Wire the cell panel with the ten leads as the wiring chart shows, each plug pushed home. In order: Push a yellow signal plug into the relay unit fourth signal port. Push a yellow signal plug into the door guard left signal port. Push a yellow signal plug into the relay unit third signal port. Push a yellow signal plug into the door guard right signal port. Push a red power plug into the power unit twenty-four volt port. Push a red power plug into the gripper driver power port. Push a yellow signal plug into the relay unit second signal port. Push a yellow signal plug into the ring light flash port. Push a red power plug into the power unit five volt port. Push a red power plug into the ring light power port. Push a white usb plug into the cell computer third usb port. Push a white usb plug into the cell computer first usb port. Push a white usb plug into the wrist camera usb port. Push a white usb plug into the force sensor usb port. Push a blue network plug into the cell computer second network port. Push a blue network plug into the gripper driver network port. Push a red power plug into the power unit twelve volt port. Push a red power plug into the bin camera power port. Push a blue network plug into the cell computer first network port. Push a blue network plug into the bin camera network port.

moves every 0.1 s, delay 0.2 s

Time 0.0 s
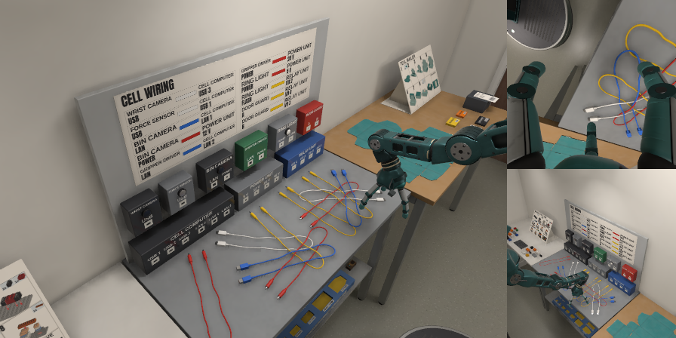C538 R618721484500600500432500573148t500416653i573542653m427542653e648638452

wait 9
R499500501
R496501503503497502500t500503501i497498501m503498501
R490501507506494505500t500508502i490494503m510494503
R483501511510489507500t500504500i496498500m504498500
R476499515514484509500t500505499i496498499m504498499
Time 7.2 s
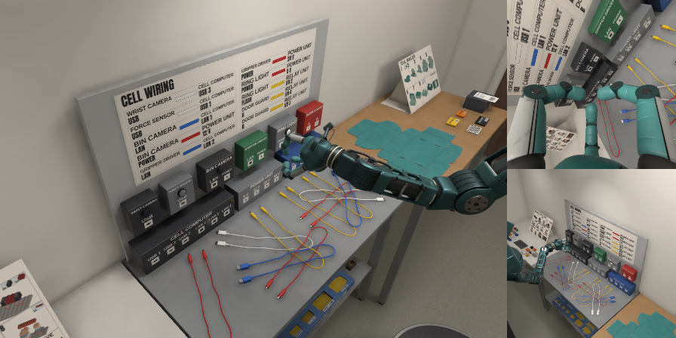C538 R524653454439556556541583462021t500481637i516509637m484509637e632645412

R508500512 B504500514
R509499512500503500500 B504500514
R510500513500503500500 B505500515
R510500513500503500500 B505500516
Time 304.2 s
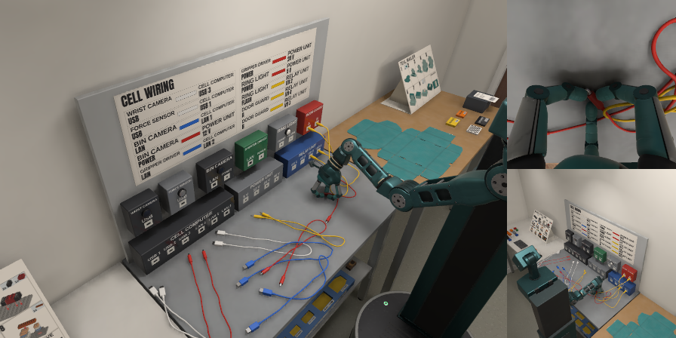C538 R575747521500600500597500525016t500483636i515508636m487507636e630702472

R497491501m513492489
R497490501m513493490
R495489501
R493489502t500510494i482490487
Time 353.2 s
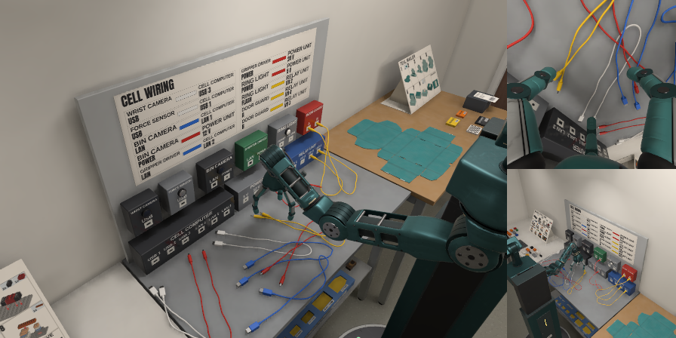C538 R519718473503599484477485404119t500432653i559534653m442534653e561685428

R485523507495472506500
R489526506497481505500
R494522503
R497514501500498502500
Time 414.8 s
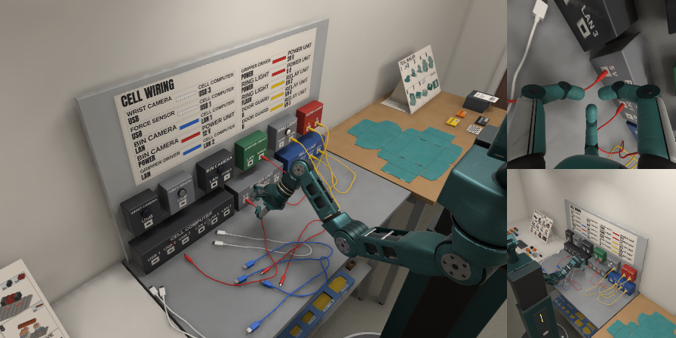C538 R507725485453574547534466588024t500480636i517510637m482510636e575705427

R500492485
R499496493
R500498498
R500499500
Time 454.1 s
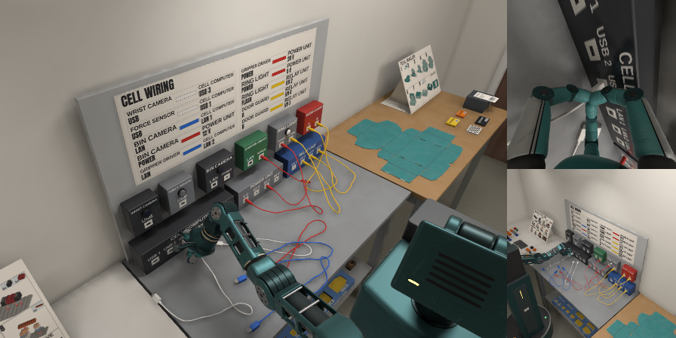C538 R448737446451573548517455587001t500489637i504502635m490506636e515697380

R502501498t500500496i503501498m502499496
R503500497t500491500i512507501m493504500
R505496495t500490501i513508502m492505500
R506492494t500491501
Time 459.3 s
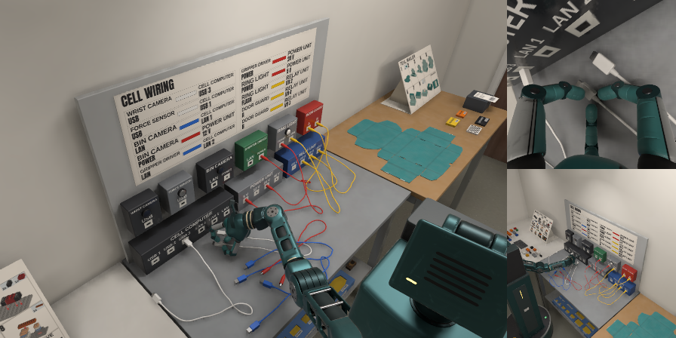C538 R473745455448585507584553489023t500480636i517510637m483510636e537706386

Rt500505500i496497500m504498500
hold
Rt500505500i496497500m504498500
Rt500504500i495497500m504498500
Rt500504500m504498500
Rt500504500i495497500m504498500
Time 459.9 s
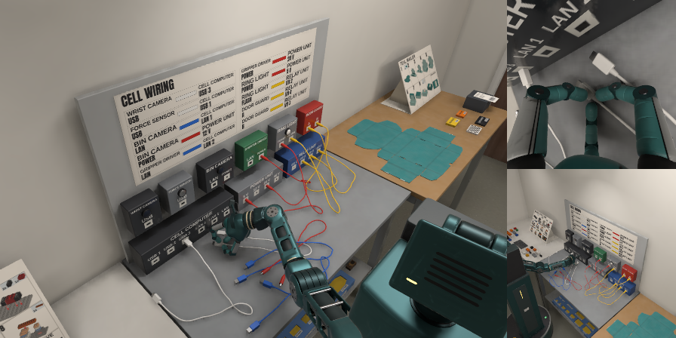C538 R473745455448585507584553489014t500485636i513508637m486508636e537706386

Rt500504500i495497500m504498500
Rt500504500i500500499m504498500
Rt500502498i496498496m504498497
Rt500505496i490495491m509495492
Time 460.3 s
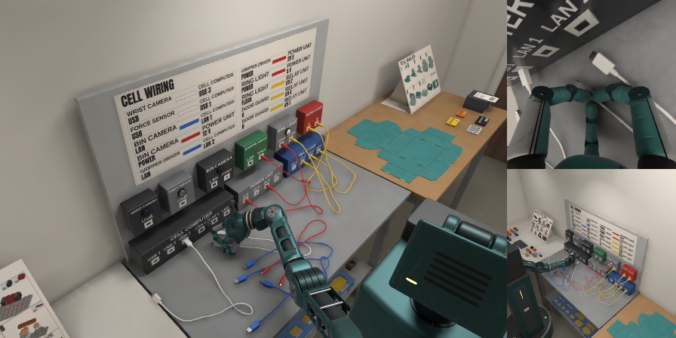C538 R473745455448585507584553488006t500490636i509505637m489506637e537706386

Rt500503497i492495493m507496493
Rt500503498i491495494m507496494
Rt500503499m508495494
Ri490494493
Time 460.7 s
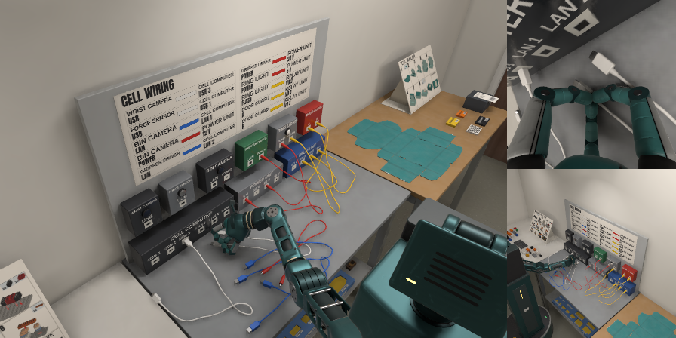C538 R473746455448585507584553488002t500493634i509505636m490506636e537706386

R500499500t500504498m509495493
R500495500i489493491m510494492
R500489499t500505497i488493490m511494491
R502484498t500505497i487493490m512493491
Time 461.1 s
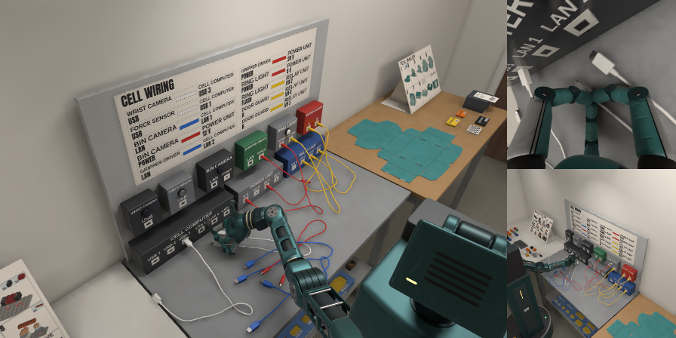C538 R473746455448585507584553488001t500493634i508505637m491505636e537707386

R503483497
R504484497t500506496i486492488m513492489
R503488497t500507495i485491487m514492488
R501494498
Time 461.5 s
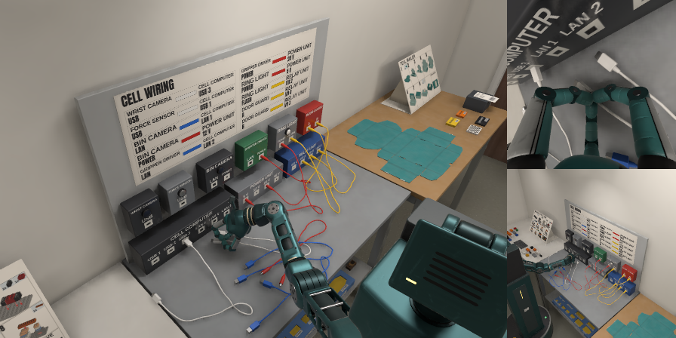C538 R474740454448585507584553489001t500494634i508505637m491505637e537707385

Rt500508495i484491486m515491487
Rt500508494i483490485m516491486
hold
Rt500509494i482489484m517490485
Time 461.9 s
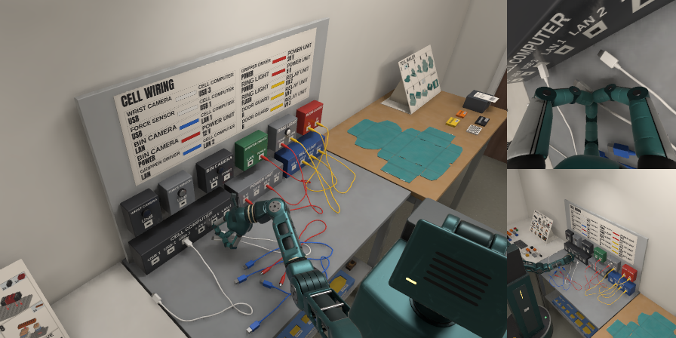C538 R475737454448585507584553488001t500494634i509505637m491505637e538708385

hold
hold
R501496499500502501500
R503491498500505502500
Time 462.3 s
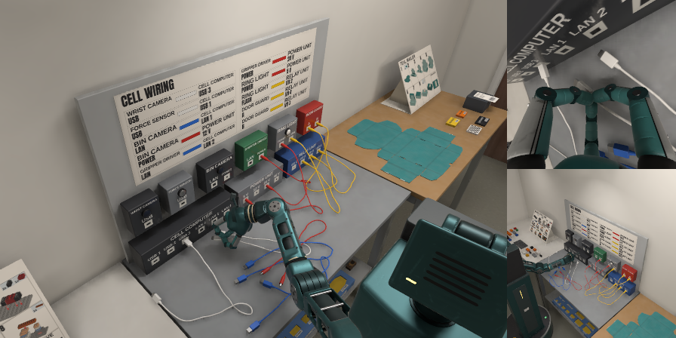C538 R475737454448585507584553489001t500494634i508505637m491505637e538708385

R505485497501510503500t500510493
R507479496502517505500
R509474496503523507500
R510472498504527508500i481489483m517490484
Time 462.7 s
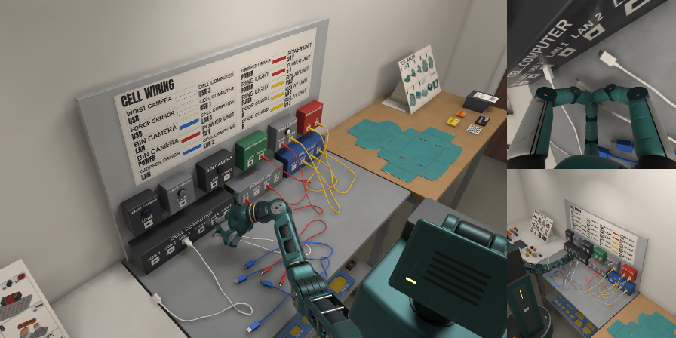C538 R476733453446583512582555482000t500495634i508505637m491505637e539713382

R511472501504527508500
R511475504504523507500
R510481505504516505500
R507487504503510503500
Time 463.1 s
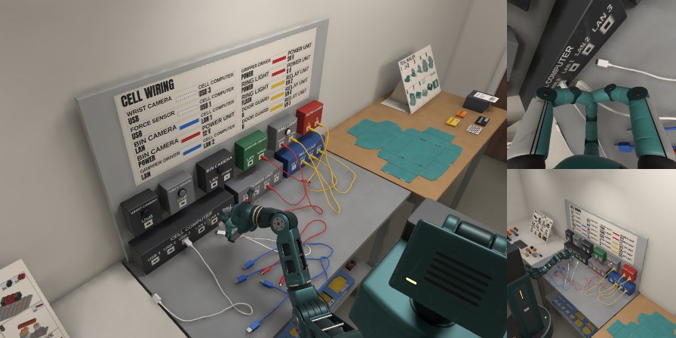C538 R480721453446576537563565457000t500495634i508505637m491505637e539725373

R504493502501505501500
hold
hold
hold
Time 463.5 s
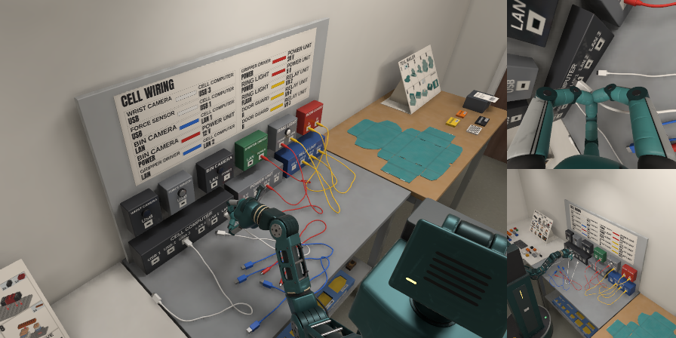C538 R484715455450572548551570450000t500495634i508505637m491505637e539727370

B504500500
B513500501
B526500501
R498499498 B538500501
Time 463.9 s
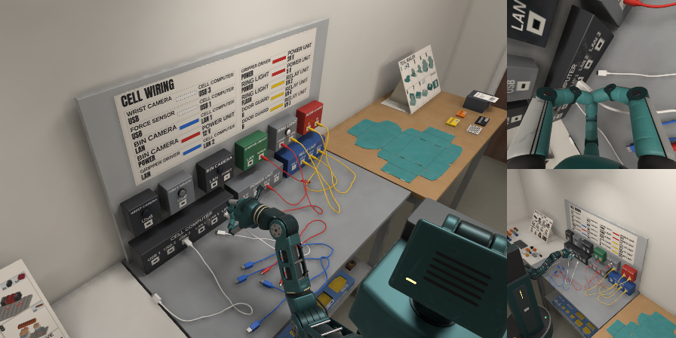C538 R483714455450572548551570450000t500495634i508505638m491505637e538727370

B548500502
B556500503
B561500503
B563500502
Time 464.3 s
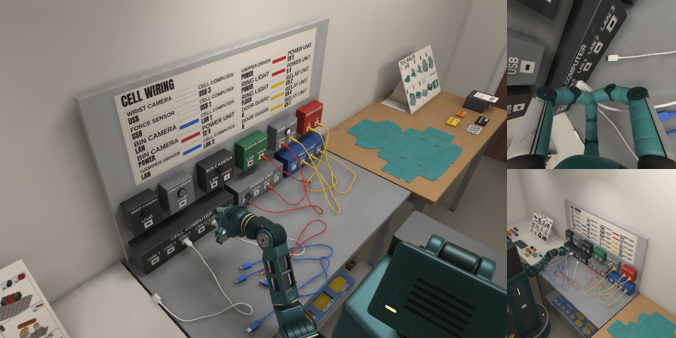C538 R472714444450572548552570450000t500495634i508505638m491505637e527727359

B562500503
B558500503
B551500502
B543500502
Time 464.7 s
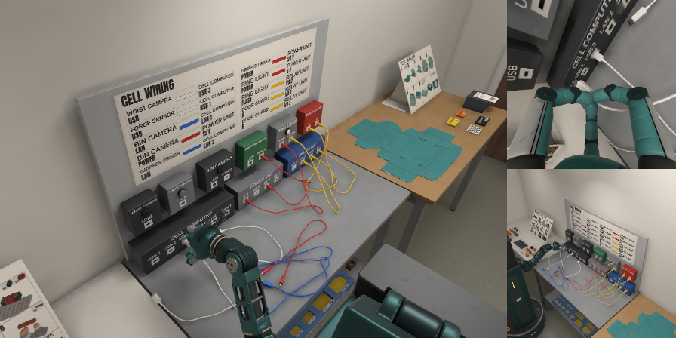C538 R452714424450572548552570451000t500494635i508505638m491505637e508727339

B533500501
B520500501
hold
hold
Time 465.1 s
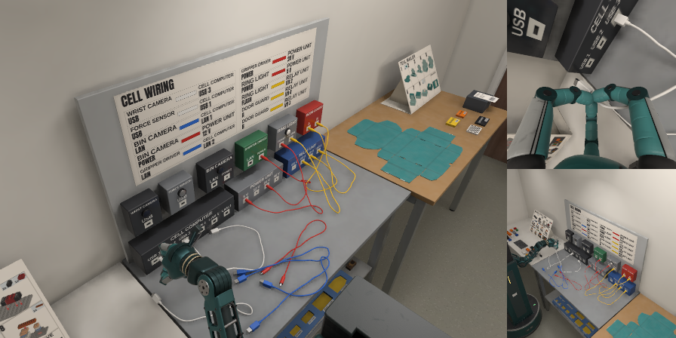C538 R438714409449572548552570451000t500494635i508505638m491505637e494727325

B500500500
hold
hold
R499503500
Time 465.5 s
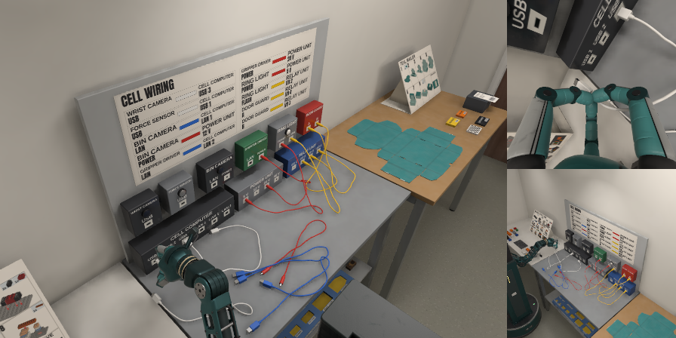C538 R437714408449572547552570451000t500494635i508505638m491505637e493727324

R502509504499501499500
R503519506497502498500
R502529508495502496500
R501536512494503494500
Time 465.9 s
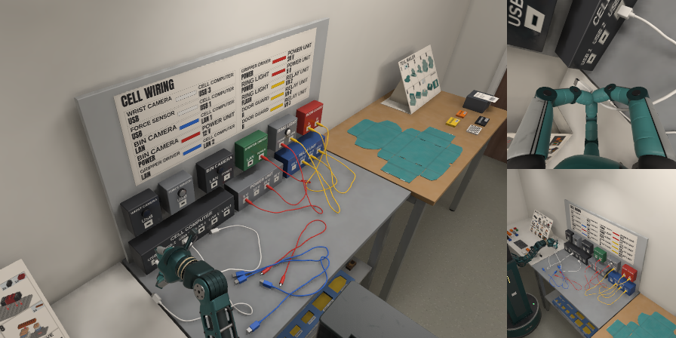C538 R437716408450572547553569450000t500494635i508505638m491505637e493727323

R500539516494504494500
R496533518495503495500
R491520517m518490484
R488509514
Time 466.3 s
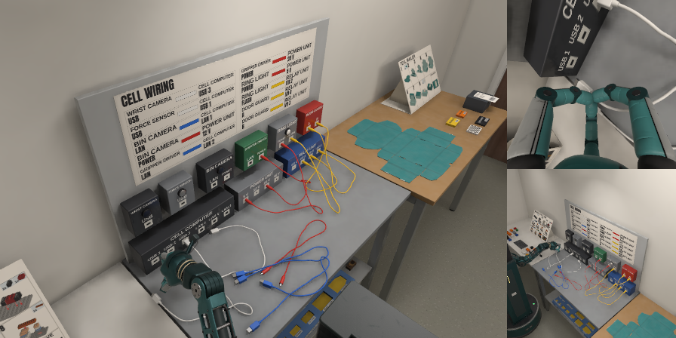C538 R437731414458580543555560442000t500495635i508505638m491505637e492726324

R490504510
R494500506
hold
hold
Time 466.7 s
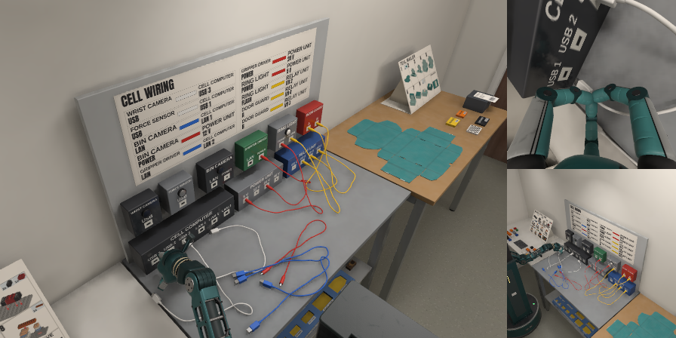C538 R433737420460582542556558441000t500495635i508505638m491505638e490722327

hold
R500500500
hold
R500500500
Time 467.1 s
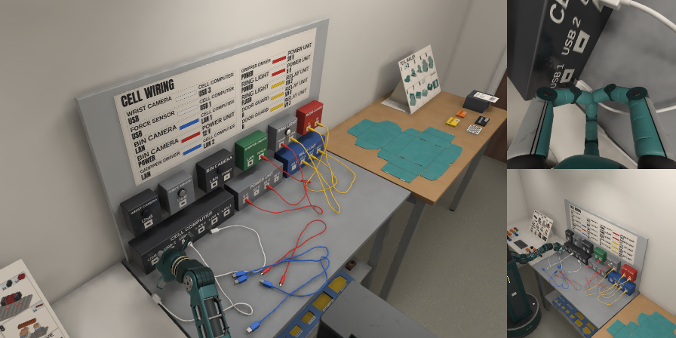C538 R433737420460581542556558441000t500495635i508505638m491505637e489721328

hold
hold
R499500501499501502500
R498500502498501504500
R498499503497501506500i481489483
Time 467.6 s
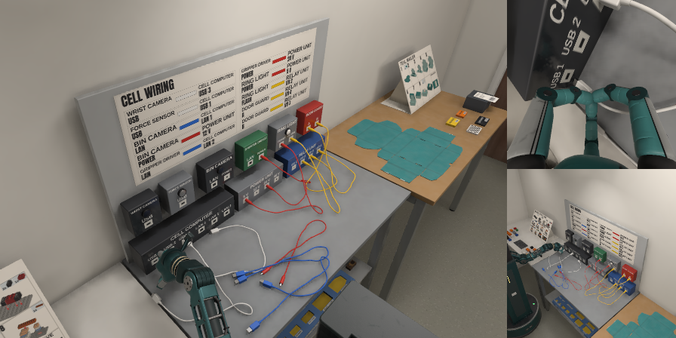C538 R433737420460581542556558441000t500495635i508505638m491505637e489721328

R497499503497501507500t500510492
R496499504497501506500
R494499504
R494500504
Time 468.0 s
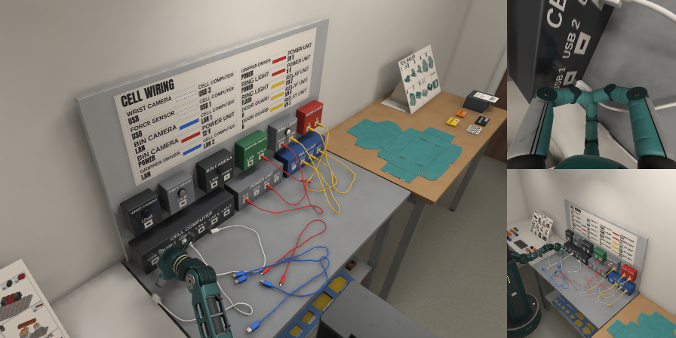C538 R431737421454580539550560437000t500495635i508505638m491505637e490720329

R495500504
R497500504
R496499504501500501500
R494499505
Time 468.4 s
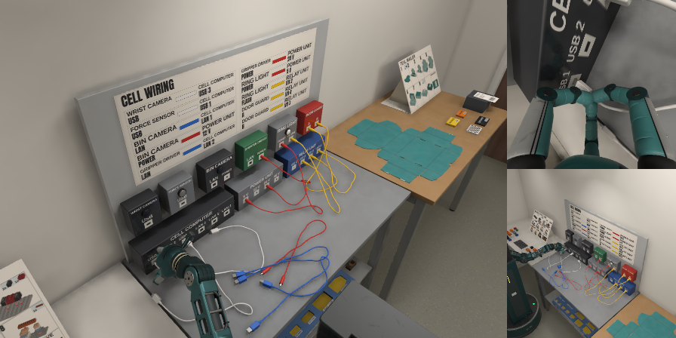C538 R429737423452579538548560436000t500495635i508505638m491505637e489718330

R493500507502500502500
R493500506
hold
hold
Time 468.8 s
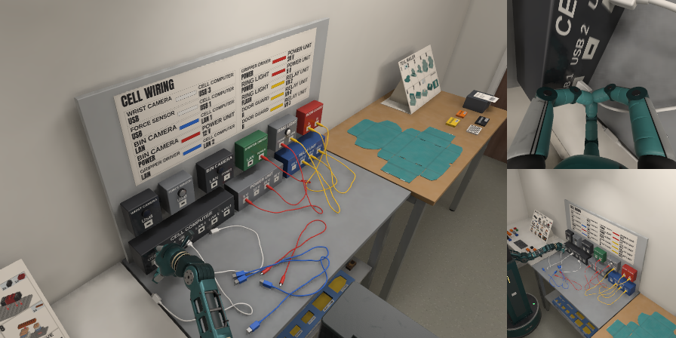C538 R428737425451578539547561437000t500495635i508505638m491505637e488717331

R499500503
R502500501t500506495i486492488m513492488
R504500500t500496500i498499496m502499496
R505500499t500486502i508505499m492505499
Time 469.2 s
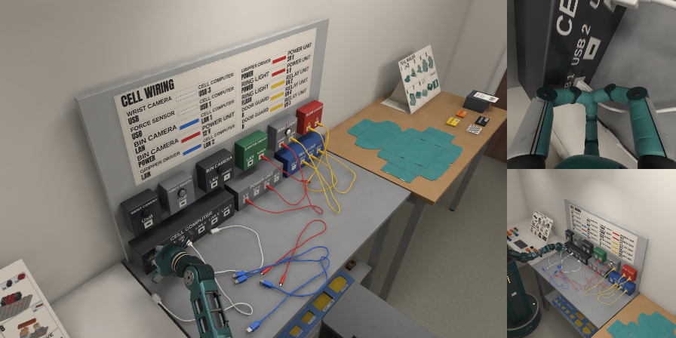C538 R428737424450577539547562437000t500495635i508505638m491505637e488717331

R506496497t500486502i510506499m491505499
R508491494i511506500m491505500
R511488489i505503500m496502500
R515486484i501500501
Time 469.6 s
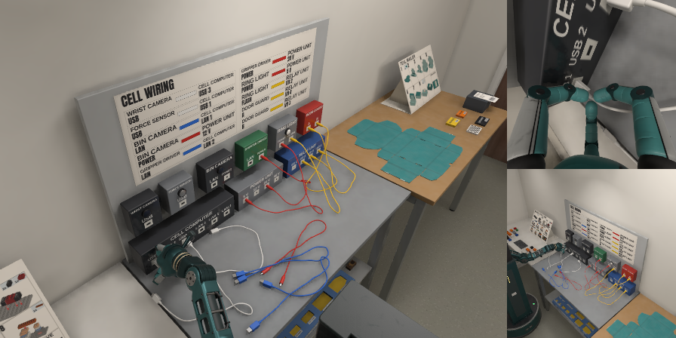C538 R430736424450577540547562437015t500484636i513508636m486508636e489718330

R522480477
R528475471
R530475470
R528479472
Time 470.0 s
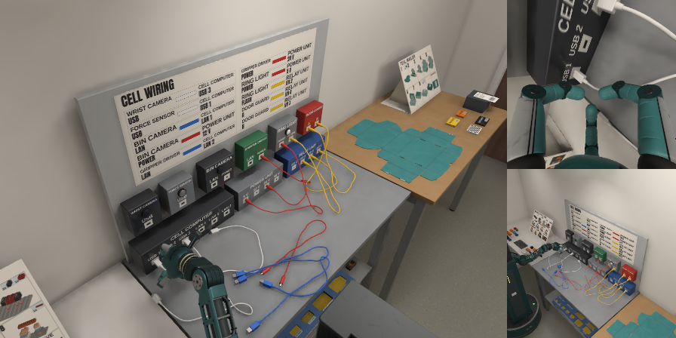C538 R437730417451577540547562438024t500480637i518510637m482510636e493724327

R520486479
R512491487
R505496494
hold
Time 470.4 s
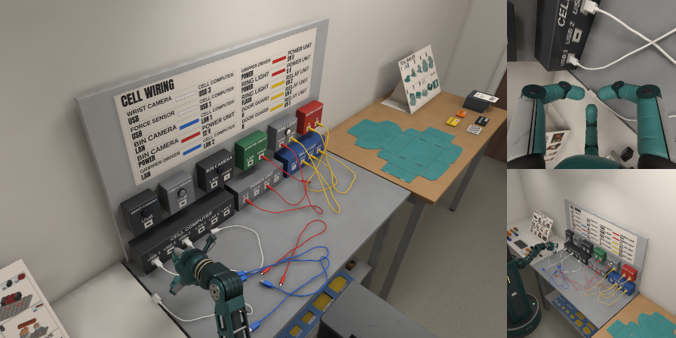C538 R448721406450577540547563438024t500480637i517510637m482510636e498729323

hold
hold
hold
R495503495500499498500
R489507489500499496500
